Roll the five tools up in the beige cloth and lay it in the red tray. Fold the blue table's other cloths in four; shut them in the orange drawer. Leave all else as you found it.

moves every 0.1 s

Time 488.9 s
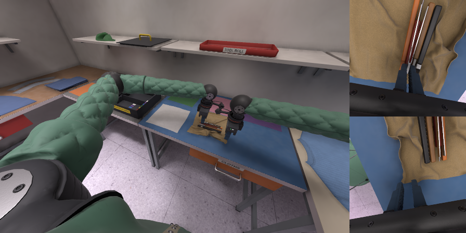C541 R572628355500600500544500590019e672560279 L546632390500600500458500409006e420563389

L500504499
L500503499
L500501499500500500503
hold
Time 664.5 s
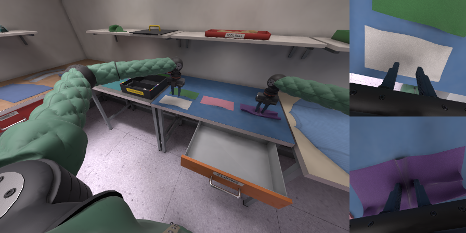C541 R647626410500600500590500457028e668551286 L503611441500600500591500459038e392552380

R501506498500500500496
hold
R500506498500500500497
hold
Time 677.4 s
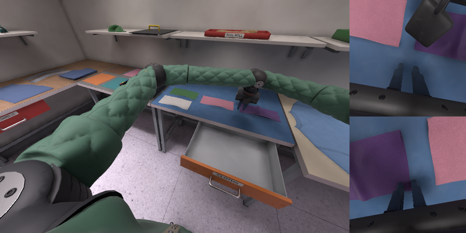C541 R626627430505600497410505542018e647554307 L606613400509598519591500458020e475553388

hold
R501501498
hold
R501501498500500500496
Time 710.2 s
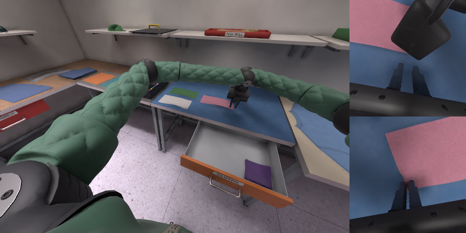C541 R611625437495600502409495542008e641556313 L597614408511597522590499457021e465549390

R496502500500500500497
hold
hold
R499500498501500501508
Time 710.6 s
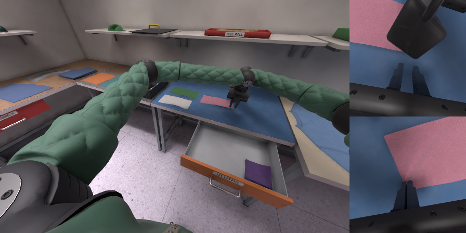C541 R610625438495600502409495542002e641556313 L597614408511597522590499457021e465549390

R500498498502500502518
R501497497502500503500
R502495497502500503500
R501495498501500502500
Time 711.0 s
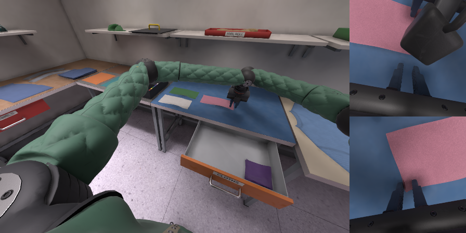C541 R611624437492600504410491542020e643557310 L597614407511597522590499457021e464548390

R499496499
hold
hold
R499499499
R499501499
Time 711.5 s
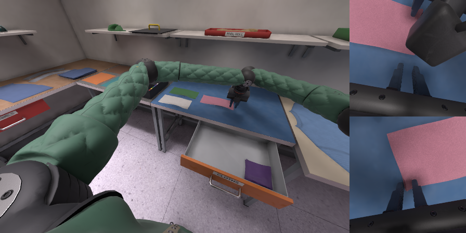C541 R611624437491599504410490542020e644557310 L597614407511597522590499457021e464548390

R499502499
R499503499
R500502499
R500502499
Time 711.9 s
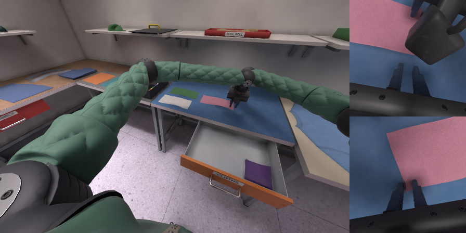C541 R611625437491600505410490542020e644558310 L597614408511597522590499457021e465549390

hold
hold
R499502499500500500497
R498502500
R498502500500500501496
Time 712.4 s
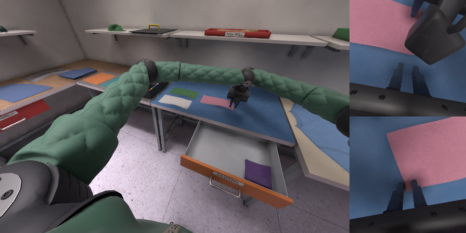C541 R611625437491600504410490542017e643558311 L597614408511597522590499457021e465549390

R497502500501500501496
R496502500e492504506
R496502501500500500497e489504508
hold
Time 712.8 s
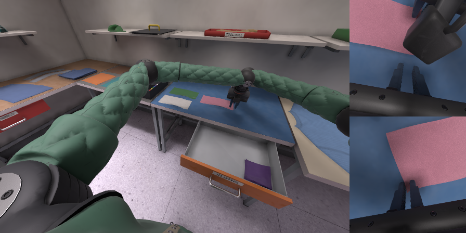C541 R611626437491600504410490542012e643557311 L597615408511597522590499457021e465549390

hold
hold
R497502500
R497502500501500501497
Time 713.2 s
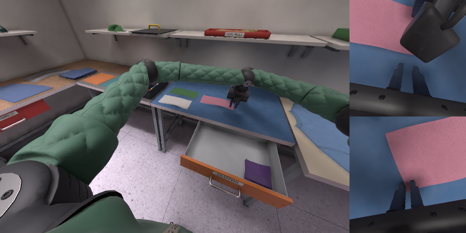C541 R610625437491600504410490542008e643557311 L597614408511597522590499457021e465549390

R497502500500500500500
R497502500499500498497
R497502500499500497500
R498502499499500498500
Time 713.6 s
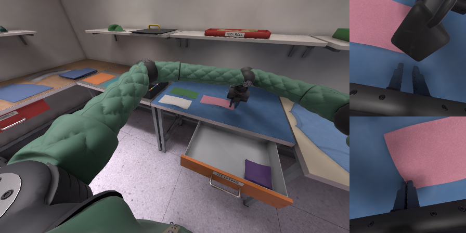C541 R610625438494600503410494542002e642557312 L597614408511597522590499457021e465549390

R499502499499500499500
R499502499499500499497
R499502499500500499500
hold
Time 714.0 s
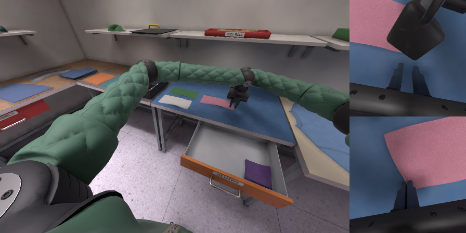C541 R610625438496600502409495542002e641556313 L597614408511597522590499457021e465549390

R499502499500500500505
hold
hold
hold
hold
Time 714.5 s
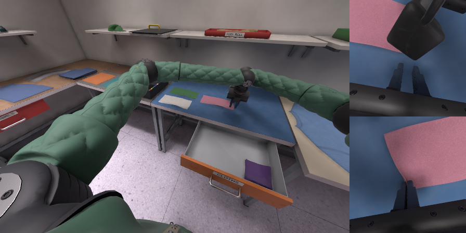C541 R610625438495600502409495542002e641556313 L597614408511597522590499457021e465549390

R499500499500500499510
R499497498499500498523
R498495499
R497494500500500500511
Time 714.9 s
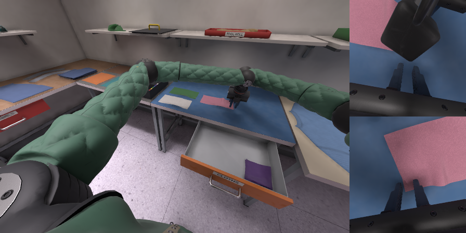C541 R610625437497600501409497542025e640555313 L597614408511597522590499457021e465549390

R497494500
R497495499
hold
hold
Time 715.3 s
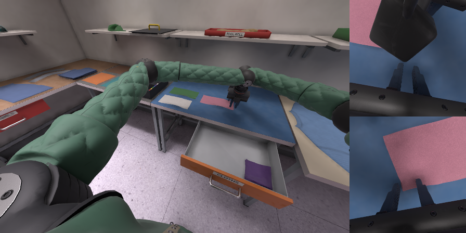C541 R609624437497600502409496542036e640555313 L597614407511597522590499457021e464549390

hold
R500499500
R499500500
R499502500
R499503499
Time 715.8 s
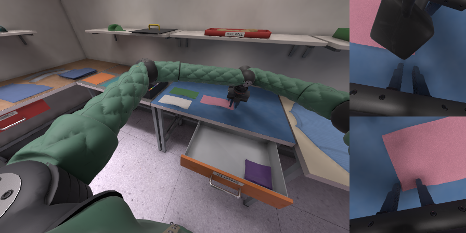C541 R609624438497600502409496542036e640556313 L597614407511597522590499457021e465549390

R499502499
R499502500
R499501500
R499502499
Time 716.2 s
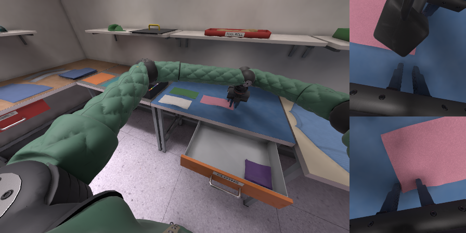C541 R609625438497600502409496542036e640556314 L597614408511597522590499457021e465549390

hold
hold
R498502500500500499496
R497502500
R496502500500500500496
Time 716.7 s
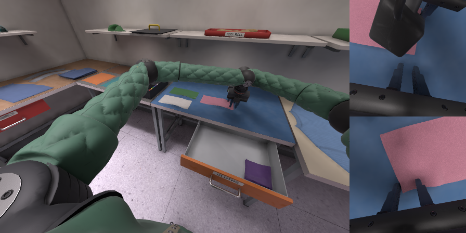C541 R608625439497600502409497542032e639556314 L597614408511597522590499457021e465549390

R497502500500500500496
R497502500
R498502500500500500496
hold
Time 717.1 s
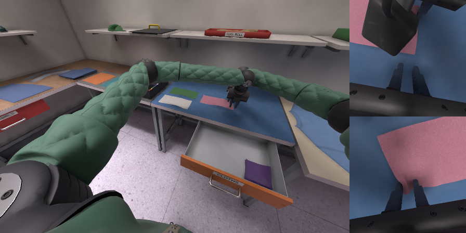C541 R607625439497600502409496542023e639556315 L597614408511597522590499457021e465549390

R499502499
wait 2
R498502499500500500496
hold
R498502499499500499496
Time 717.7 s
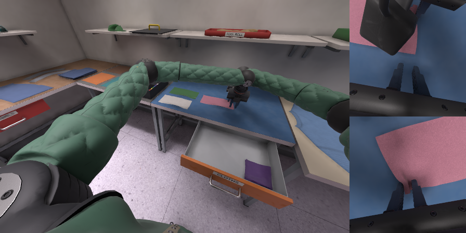C541 R607625439497600502409496542019e639557315 L597614408511597522590499457021e465549390

hold
R498502499500500500496
R498502500
R498502499500500500497
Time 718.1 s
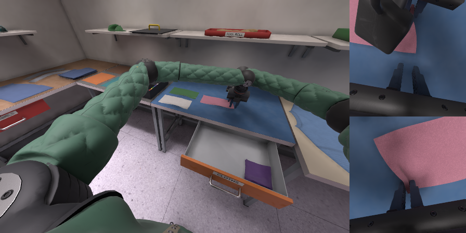C541 R607625439497600502409496542011e638557315 L597614408511597522590499457021e465549390

R497502500
hold
R497502500
hold
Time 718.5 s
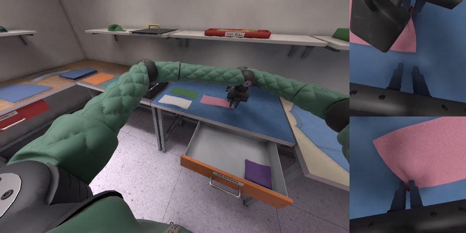C541 R606625440497600502409496542010e637557315 L597614408511597522590499457021e465549390

hold
hold
R499500499499500501500
R499498498498500501500
R500496498498500502500
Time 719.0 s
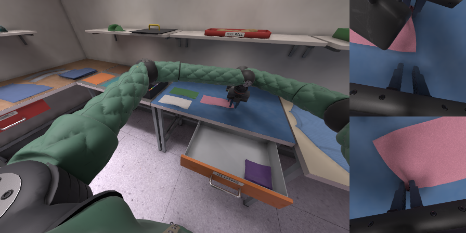C541 R606625440496600500409496542010e637557316 L597614408511597522590499457021e465549390

R501494498497500503500
R502493497495500504500
R501494497493499504500e477503516
R501495497491499504500e472506518
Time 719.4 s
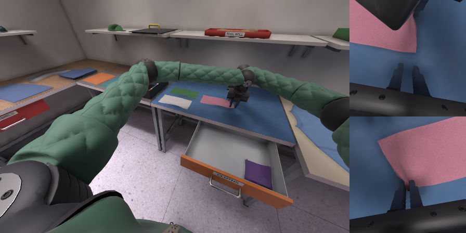C541 R607624439491599493409494542010e634557317 L597615407511597522590499457021e464549390

R501495498491500504500e469508520
R500498498491500504500
R501496498492500503500
R500497498494499502500
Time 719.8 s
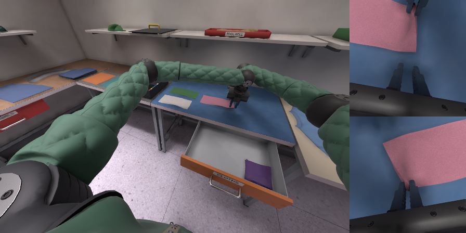C541 R607622439485597481410495543010e627557322 L597614407511597522590499457021e465549389

R500497498496499501500
R499498498
hold
R500499498 L500499499
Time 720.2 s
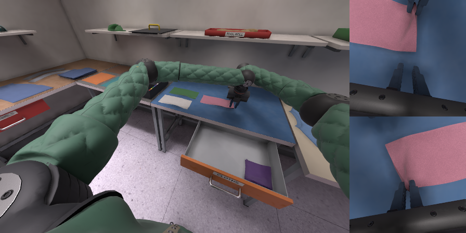C541 R607622438484596477409495542010e624558324 L597614407511597522590499457021e465549390

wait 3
R500498498
R501499498
hold
hold
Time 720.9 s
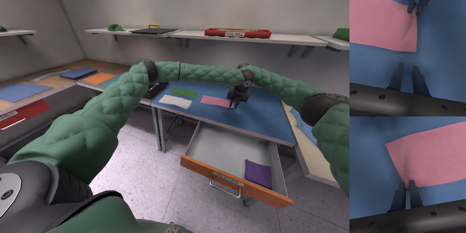C541 R608622438484596477409495542010e624558324 L597614407511597522590499457021e465549390

hold
R500498499505501498500
R500498499509501496500
R501497498511501494500
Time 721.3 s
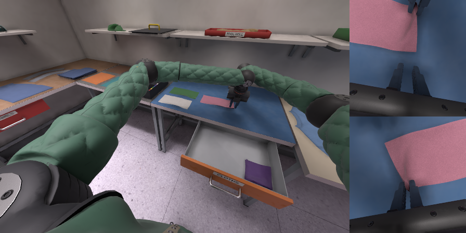C541 R608622438487598483410495542010e629557321 L597614407511597522590499457021e465549389

R500498499512500493500
R499498499512500493500
R499498499510501495510e508498494
R499498499506501497500
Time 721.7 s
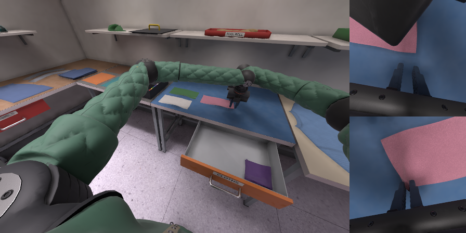C541 R608623438496600499409497542010e638554315 L597615407511597522590499457021e465549390

R499497500503500499520
R498498499
R498496499
hold
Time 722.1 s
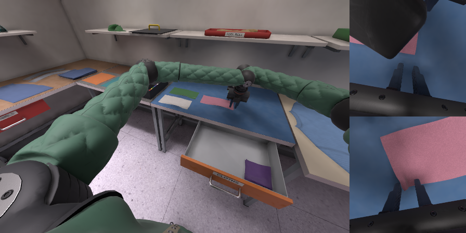C541 R608622439497600502409497542030e639554314 L597615407511597522590499457021e465549390

hold
hold
R501500499
R502502499
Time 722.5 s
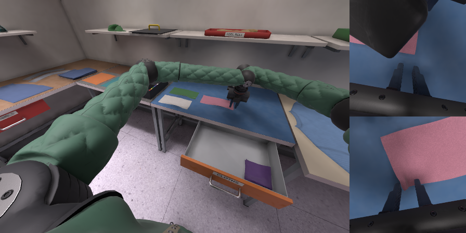C541 R608622439497600502409497542030e639554314 L597615407511597522590499457021e465549390

R502505498
R501506498
R501506498
R500504498
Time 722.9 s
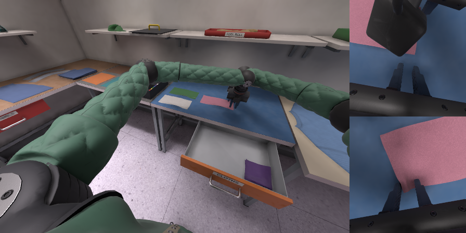C541 R609625438497600502409497542030e639555314 L597615407511597522590499457021e465549390

R500503499
R499501499
hold
R500502499
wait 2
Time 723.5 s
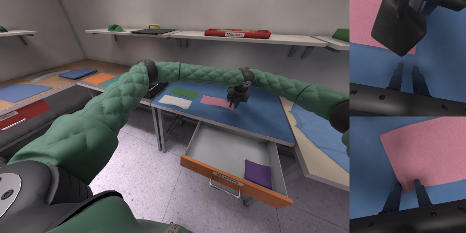C541 R609626439497600502409496542030e639556314 L597615408511597522590499457021e465549390

R499501499499500500495
hold
hold
hold
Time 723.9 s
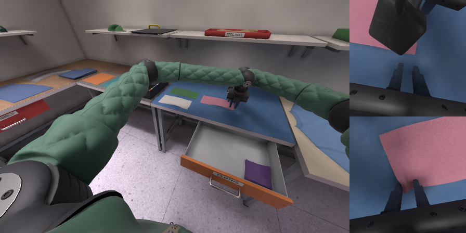C541 R608626439496600501409496542025e639556314 L597615408511597522590499457021e465549390

R500502499500500499496
hold
R500502498500500499497
hold
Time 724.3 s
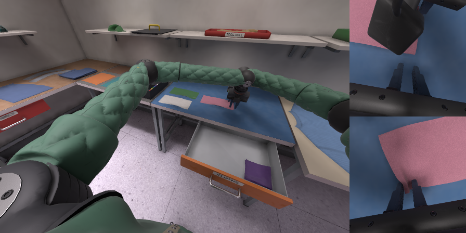C541 R608626439497600502409496542019e639556314 L597615408511597522590499457021e465549390

R500502498499501500496
hold
R500502499500500499500
hold
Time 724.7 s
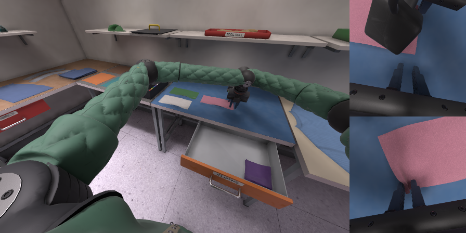C541 R608626439497600502410496542015e639556314 L597615408511597522590499457021e465549390

R501502498500500499496
hold
R501502498499500500497
hold
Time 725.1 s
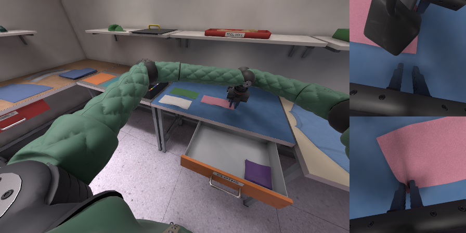C541 R608626439497600502409496542010e639556314 L597615408511597522590499457021e465549390

R501502498500500499497
R500502499500500499500
hold
hold
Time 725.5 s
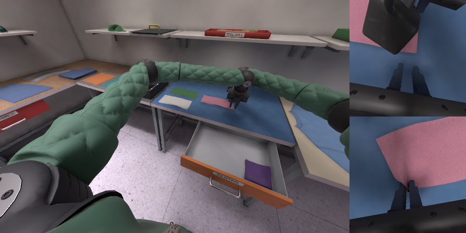C541 R608626439497600502409496542009e639556315 L597615408511597522590499457021e465549390

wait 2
R502500497500500500511
R504497497500500500519
R504494497
R502491497
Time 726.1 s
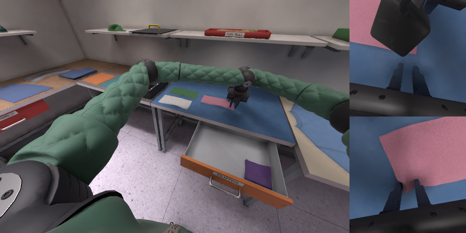C541 R609625438496600502409496542028e639556313 L597615407511597522590499457021e465549390

R500488498
R499488499
R499491500
R499496499
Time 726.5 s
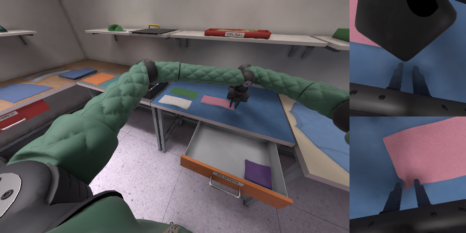C541 R609621438497600502409496542028e640554313 L597615407511597522590499457021e465549390

hold
R499499499
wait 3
R499498499
hold
hold
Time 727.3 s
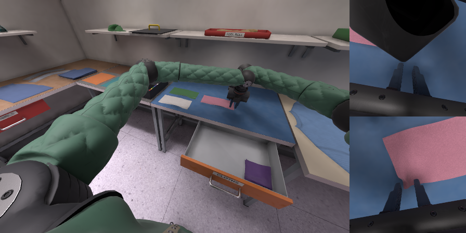C541 R609621438497600502409496542028e640554313 L597615407511597522590499457021e465549390

R497498500500500499497
R496499501500500499496
R495501501
R497503500
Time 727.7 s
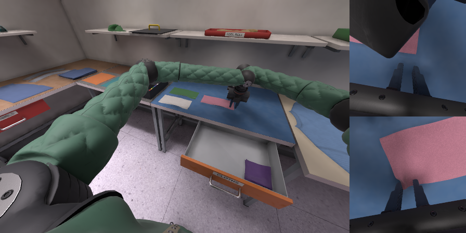C541 R607622439497600502409497542024e639554314 L597615407511597522590499457021e465549390

R498504499e489507509
R499505499e489506509
R499505499
R499506499
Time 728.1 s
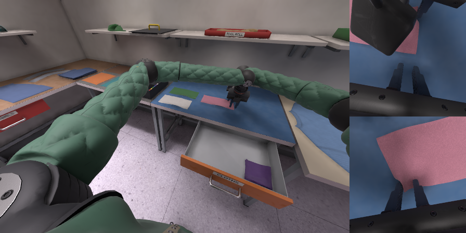C541 R607624439497600502409497542024e638554314 L597614407511597522590499457021e465549390

R500504499
R500502499
hold
hold
R499500499500500500496
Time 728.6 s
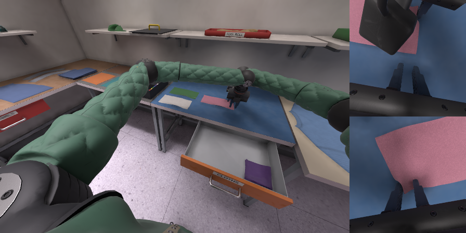C541 R607625439497600502409497542024e638555315 L597614408511597522590499457021e465549390

hold
R500500499500500500496
hold
hold
R500500498499501500496
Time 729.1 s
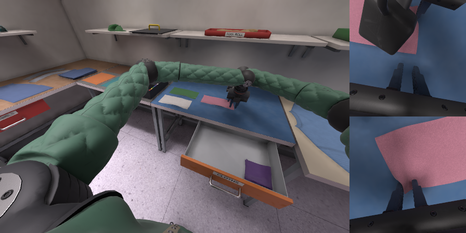C541 R607625439497600502409496542017e638556315 L597614408511597522590499457021e465549390

hold
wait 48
R501501499500500499496
hold
R501501498
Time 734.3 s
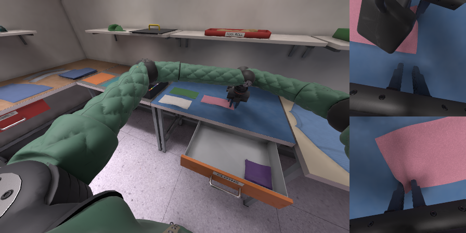C541 R607625439497600502410497543014e638556315 L597614408511597522590499457021e465549390

R501501498500500500497
hold
hold
R500501499500500500497
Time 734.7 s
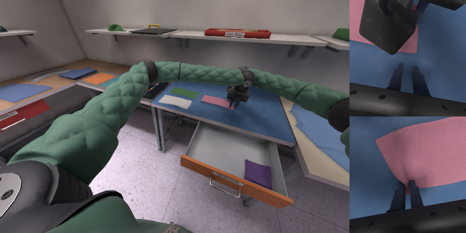C541 R607625439497600502410496542011e639556315 L597614408511597522590499457021e465549390

hold
R500501498
R500501498499500499497
hold
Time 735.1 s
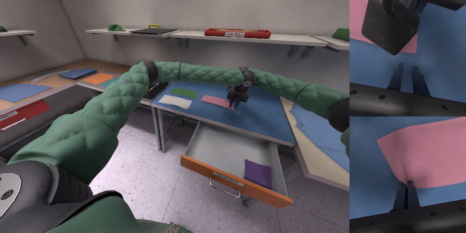C541 R608625439497600502410496543003e638556315 L597614408511597522590499457021e465549390

R500501499500500500504
R500501499500500500497
hold
hold
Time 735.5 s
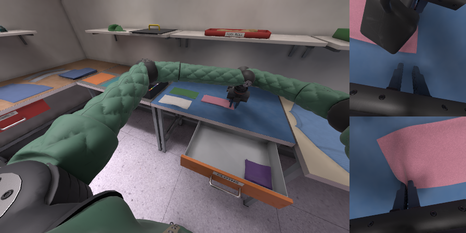C541 R608625439497600501410497542003e638556315 L597614408511597522590499457021e465549390

R500501499500500500505
hold
hold
hold
hold
